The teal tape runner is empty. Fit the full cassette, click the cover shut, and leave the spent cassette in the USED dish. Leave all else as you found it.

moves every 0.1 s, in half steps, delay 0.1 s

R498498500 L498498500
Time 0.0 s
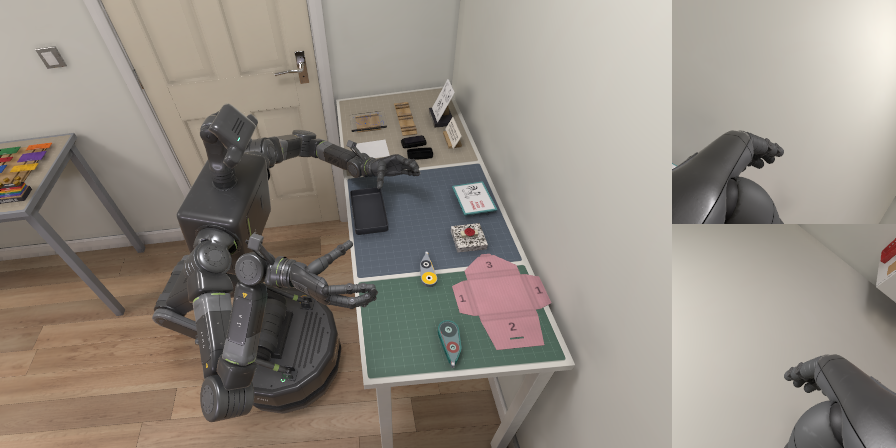C547 R495670378594492534534504406096t515488623i521606624m504606625r487607622l472604602e416731340 L525719498513483402410539482096t515512623i521394624m504394625r487393622l472396602e442749592

R498492500e510504506 L498492500
R494480501e527510519 L496478501e498484498
R494464501500500498500e536506531 L496462501500500498500e498468498
R494450501e539494536 L496450501e497456497
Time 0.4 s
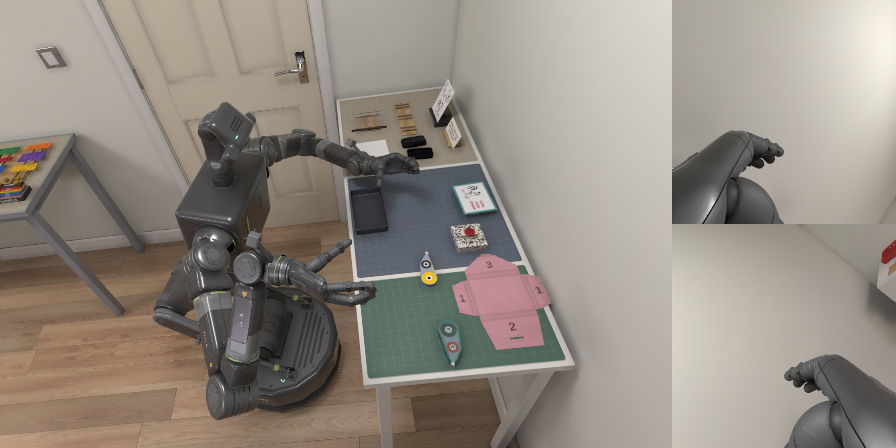C547 R494666378594492534534504406096t515488623i521606624m504606625r487607622l472604602e420732344 L524715498513483402410539482096t515512623i521394624m504394625r487393622l472396602e441746592

R496442501e542482540 L498442500e497450497
R498444500e537476539 L498444500e497450497
R500450500e524476534 L500450500e498450498
R500456500e517476531 L500456500e498450498
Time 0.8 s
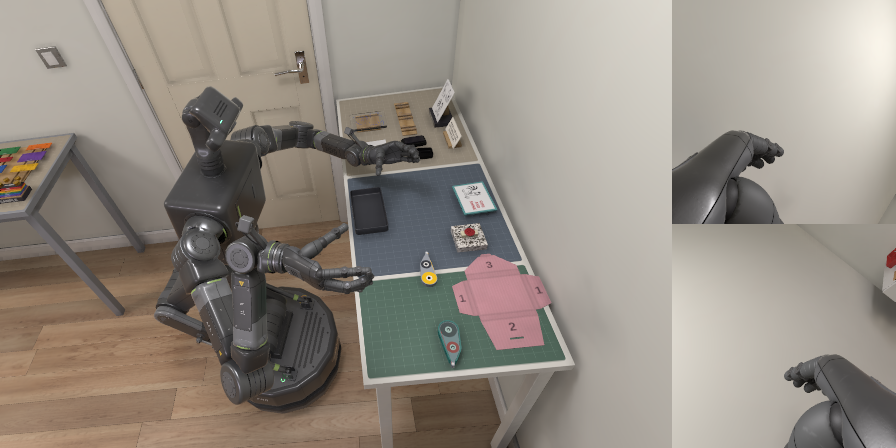C547 R493655378594492534534504406096t515488623i521606624m504606625r487607622l472604602e427727351 L524703499513483402410540482096t515512623i521394624m504394625r487393622l472396602e441736592

R500458500e515476529 L500460500e498452498
R502458500e517474531 L500458500e498452498
R502460500e515476531 L500460500e498456498
R502460500e518476535 L500458500e498456498
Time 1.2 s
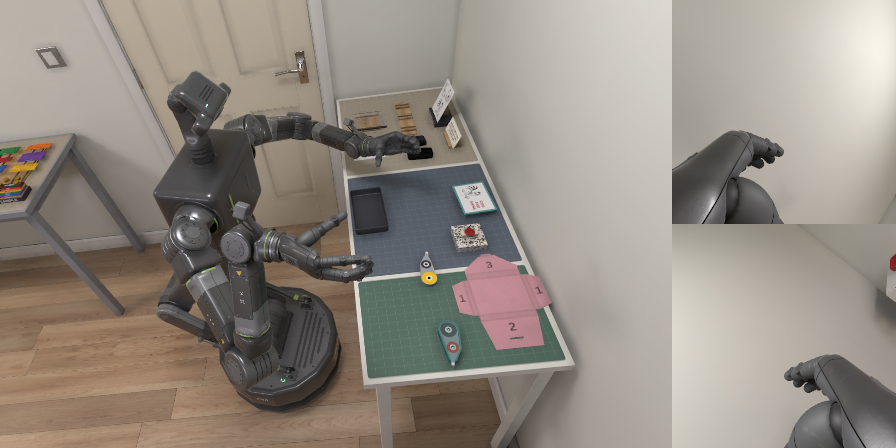C547 R494646378594492534534504406096t515488623i521606624m504606625r487607622l472604602e431722358 L524695499513483402410539481096t515512623i521394624m504394625r487393622l472396602e440726591

R502460500e521478540 L500460500e498456498
R502468500e521484547 L500468500e498456498
R502480500e519496547 L502482500500500502500e498466498
R500494500500500502500e517504537
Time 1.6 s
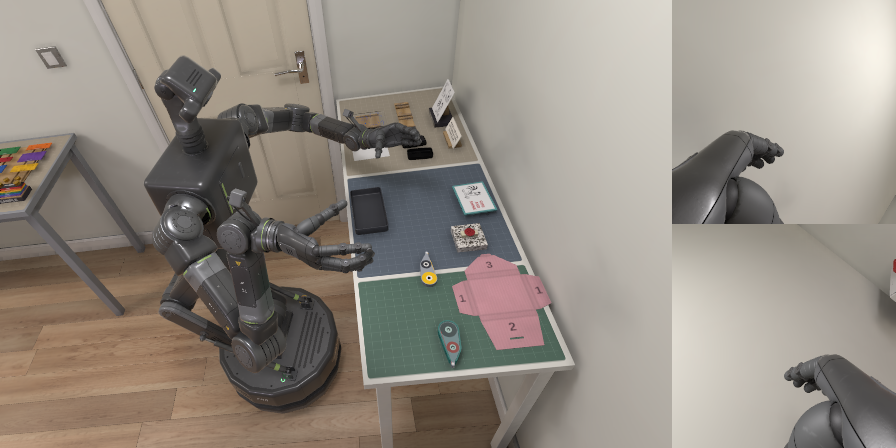C547 R494640378594492534534504406096t515488623i521606624m504606625r487607622l472604602e435719367 L525688499513483402410539482096t515512623i521394624m504394625r487393622l472396602e440717591

R500500500e512504518
hold
hold
hold
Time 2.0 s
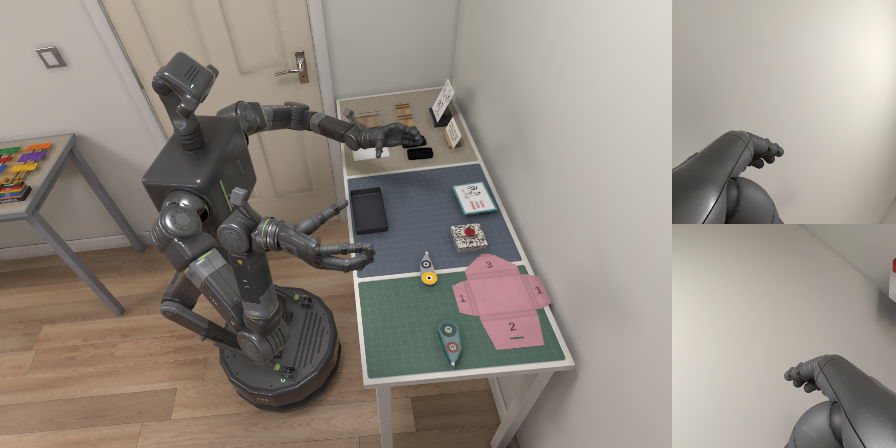C547 R495640378594493534534504406096t515488623i521606624m504606625r487607622l472604602e436720369 L525689499513483402410539482096t515512623i521394624m504394625r487393622l472396602e440717591

hold
B504496498
B511487495
B519477492
L505500487 B527469489
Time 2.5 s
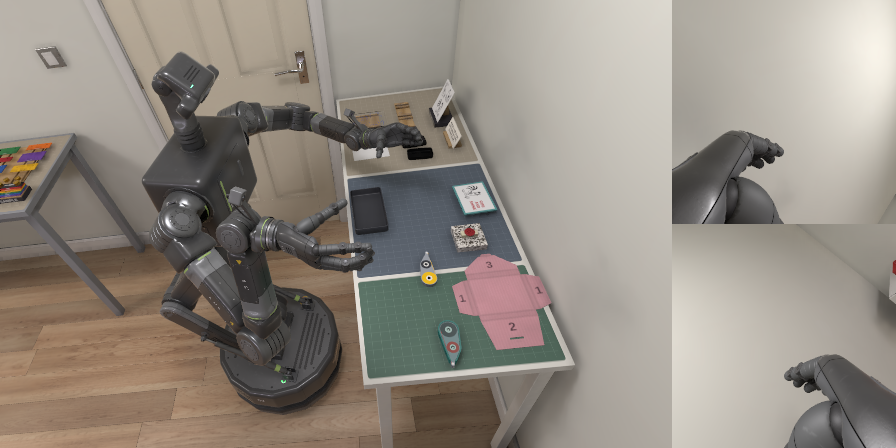C547 R495639375594492533533504406096t515488623i521606624m504606625r487607622l472604602e438720362 L526688495512483402410539482096t515512623i521394624m504394625r487393622l472396602e445717584

B533462487
B538456485
B541452483
B541452483
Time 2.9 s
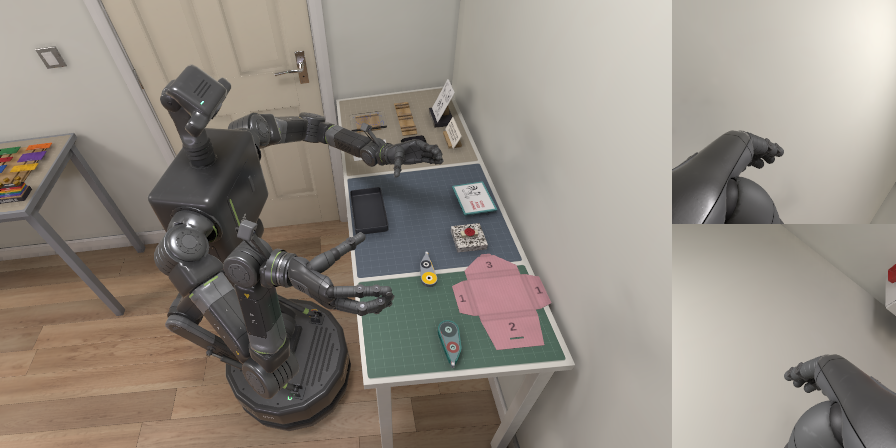C547 R504640345596493528528504404096t515488623i521606624m504606625r487607622l472604602e445720339 L542689463507483402409539487096t515512623i521394624m504394625r487393622l472396602e462717560

B539454483
B537457484
B532462486
B526469489
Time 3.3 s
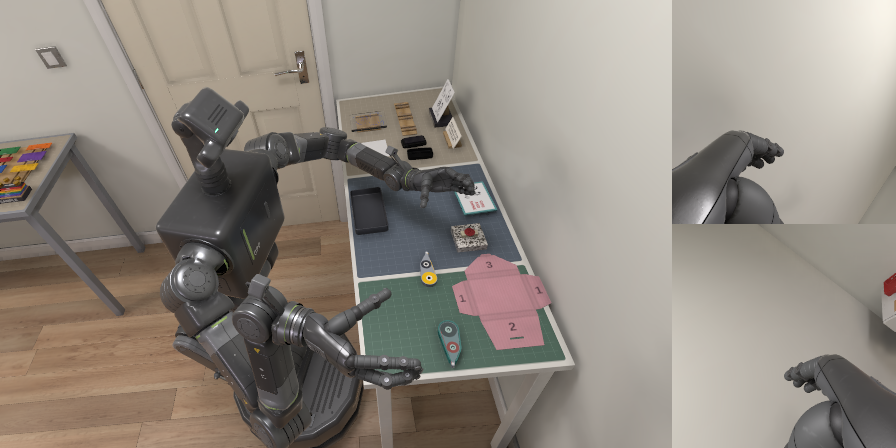C547 R510640320597493524524505403096t515488623i521606624m504606625r487607622l472604602e452719315 L553689437503484401408539491096t515512623i521394624m504394625r487393622l472396602e479717536

B519478492
B511488496
hold
hold
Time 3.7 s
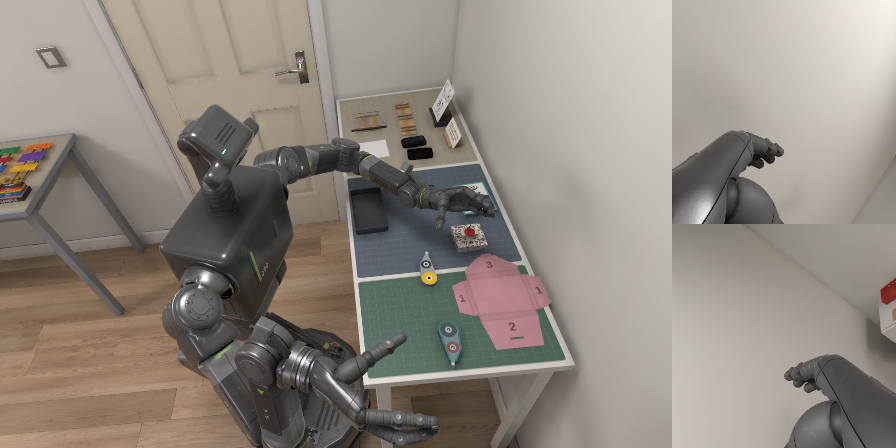C547 R513640308597493522522505403096t515488623i521606624m504606625r487607622l472604602e454719307 L557689424501484401408539493096t515512623i521394624m504394625r487393622l472396602e484716527

hold
hold
hold
hold
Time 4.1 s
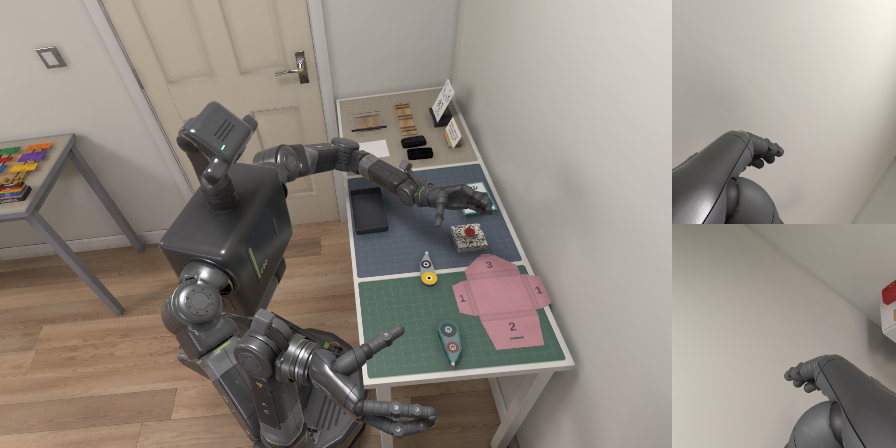C547 R512640310597493522522504403096t515488623i521606624m504606625r487607622l472604602e453719307 L557689426501483401408539493096t515512623i521394624m504394625r487393622l472396602e484717527

hold
hold
hold
R498498500
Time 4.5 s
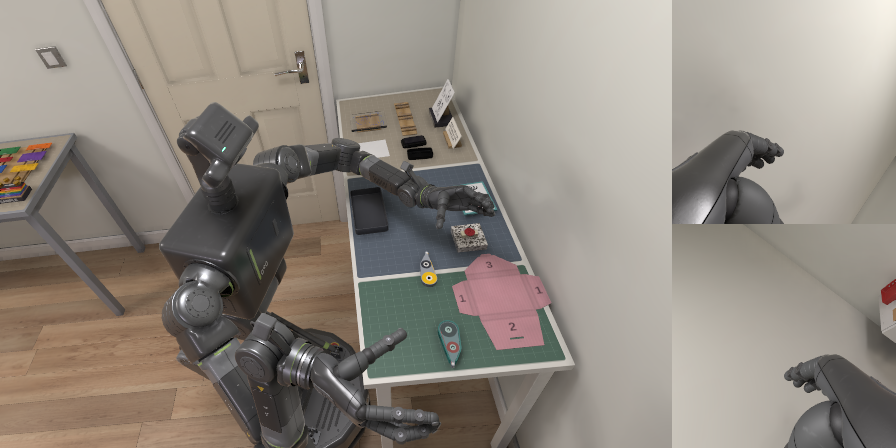C547 R513640309597493522522504403096t515488623i521606624m504606625r487607622l472604602e453719307 L557689425501483401408539493096t515512623i521394624m504394625r487393622l472396602e484717527

Li499500500m500513500r500505501
Li496500500m500539491r500528499l501515506
Li495500500m501557468r501560478l505546502
Li495500500m502547453r502559452l507563478
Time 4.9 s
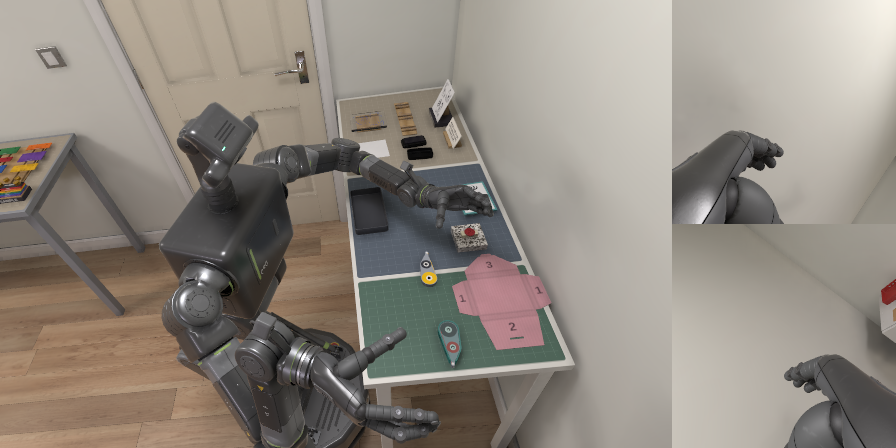C547 R513640309597493522522504403096t515488623i521606624m504606625r487607622l472604602e453719307 L557689425501483401408539493089t515512623i519395624m504421621r487411622l473404606e484717527

Lm502524459r504535447l506548454
Ll503520458
Ll501502479
Lr500500498l500499493
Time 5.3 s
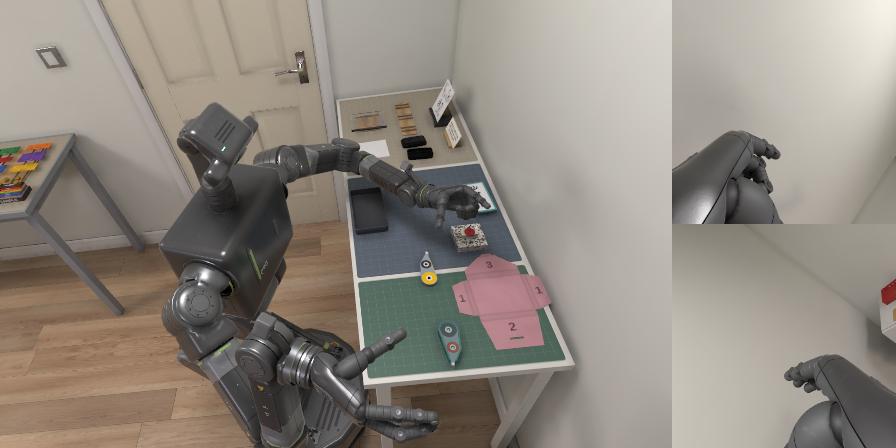C547 R513640309597493522522504403096t515488623i521606624m504606625r487607622l472604602e453720307 L557689425501483401408539493071t515512623i515395624m506457575r490460568l478462564e484717527

Lr500500499l500499497
Ri499500500m500491500r500498500 Ll500499497
Ri497500500m500470494r500475500l501490505
Ri495500500m501447474r501445484l504460505
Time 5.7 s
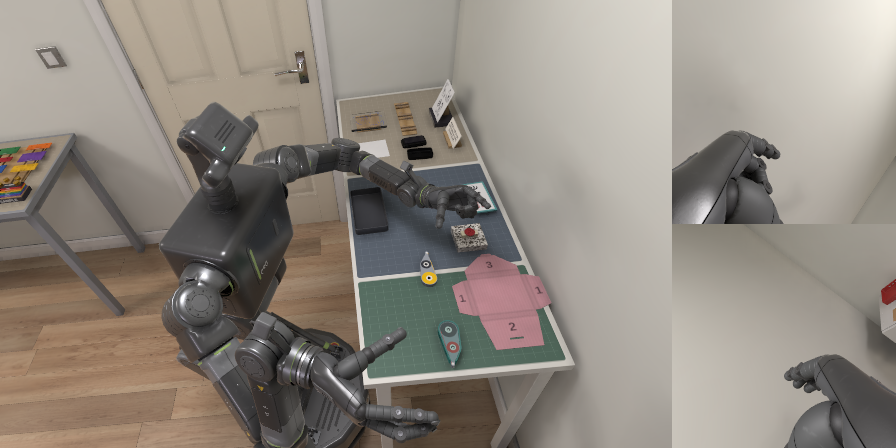C547 R513640309597493522522504403096t515488623i520606624m504595625r487600622l472603603e453719307 L557689425501483401408539493071t515512623i515395624m506457574r490460566l478461560e484717527

Ri495500500m502449453r502440459l507438484 Ll501500500
Rm502469457r502461446l506447457
Rr502486464l503474456
Rr501498487l500497472
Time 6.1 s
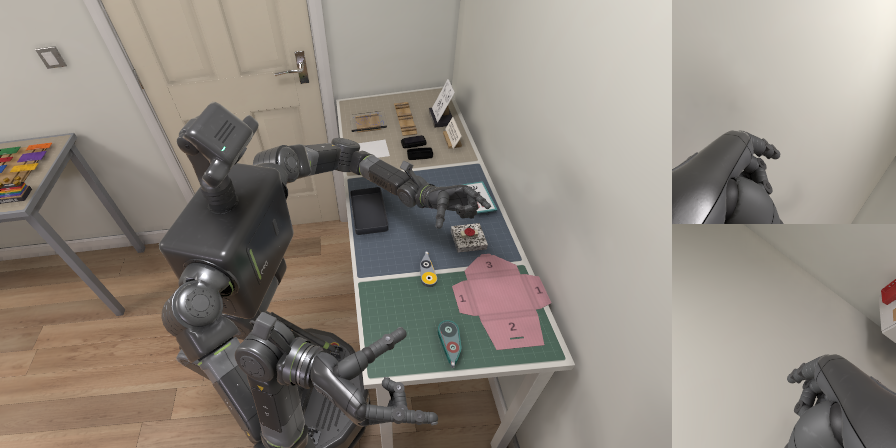C547 R513640309597493522522504403072t515488623i515605624m506544576r490540570l479538566e453719307 L557689425501483401408539493071t515512623i515395624m506457574r490460566l479461560e484717527

Rm500500497r500500498l500501492
Ri500498501m500500499r500501496l500501496 Li500502501
R503510505498496502500t500506502i500488502 L497510495505500503500t500494502i500511502
R509530514497488507500t500511501i500483501 L493528487513498505500t500489501i500517501
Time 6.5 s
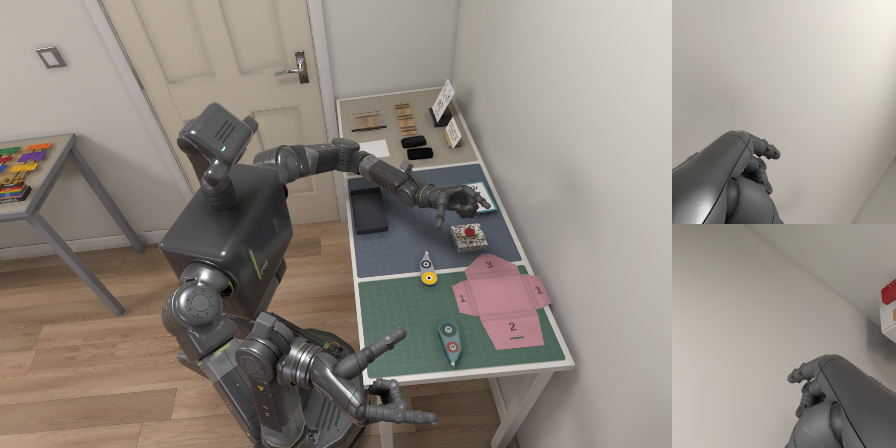C547 R513641310597493523523504403069t515489623i515602625m506544574r490540567l478539560e453720308 L557689425501484401408538493069t515511623i515398625m506457574r490460566l479461560e484717527

R518552525494478512500t500511501 L489548480523496509500t500489501
R524568532493472514500t500511500i500490500 L486564473530494514500t500489500i500509500
R529580537491468516500t500511500i500494500 L485572469534494515500t500490500i500504500
R529582537491468516500t500512500i500494500 L482576467534494515500i501510500m500500499l500500499
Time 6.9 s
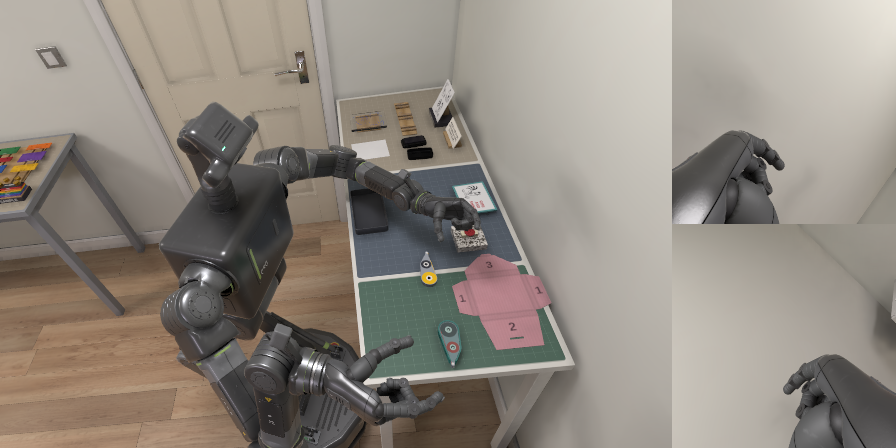C547 R518657318590506543543503410044t515505625i515584625m506544575r490540566l478539560e447729311 L554705419505507400405530497044t515495625i515414625m506457574r490460566l479461560e479726523

R531584538491468516500t500511500i500495500 L484576467535494517500t501477499i502526497m500500497r500500497l500500498
R532584540489466517500t500499500i500498500 L484578467535492517500t500498500i500499500m500499500r500499500l500501500
R532584540487466517500t500512499i501484498m500500498r500500498l501500498 L486578466535492517500r500500501l500500501
R532584540487466515500t500501500i500498500m500500499r500500499l501500500 L486578466535494519500m500500502
